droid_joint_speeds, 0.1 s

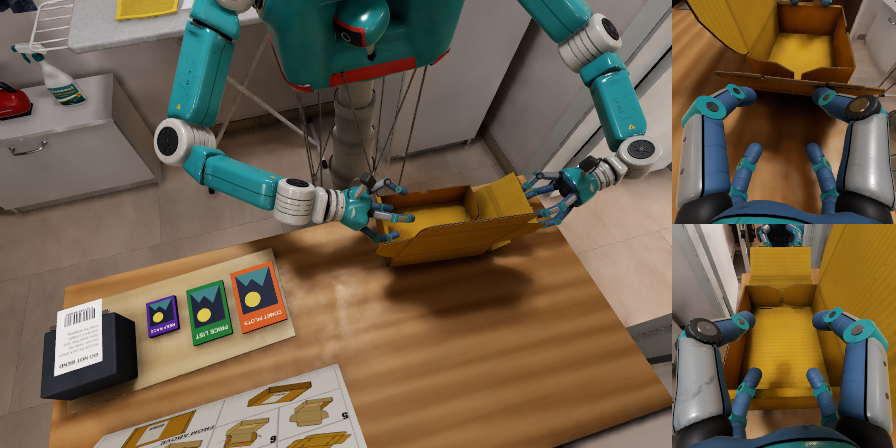R joints 31 40 -35 100 -80 46 -99, 470 -78 102, 19 92 -35, 65 -39 -65, 72, tips 0 -43 123, 42 0 123, 0 43 123, -42 0 123. L joints 44 46 -43 64 -51 71 -136, 524 211 64, 0 -91 -42, -71 -30 64, 71, tips 0 43 124, 42 0 124, 0 -42 124, -42 0 123. Torso joints 480. Base. Camera 781 -302 708, -47 14 -87, 30 95 -1

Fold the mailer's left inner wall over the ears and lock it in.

[0.00, 0.00, 0.00, 0.01, 0.00, 0.00, 0.01, 0.40, 0.000, 0.000, 0.000, 0.000, 0.000, 0.000, 0.000, -0.011, 0.005, 0.000, 0.000, 0.000, 0.09, 0.07, -0.09, 0.37, -0.14, -0.20, 0.34, 0.30, 0.000, 0.018, -0.005, 0.000, 0.000, 0.000, 0.000, 0.000, 0.000, 0.000, 0.000, 0.000, 0.000, 0.000, 0.000, 0.00]
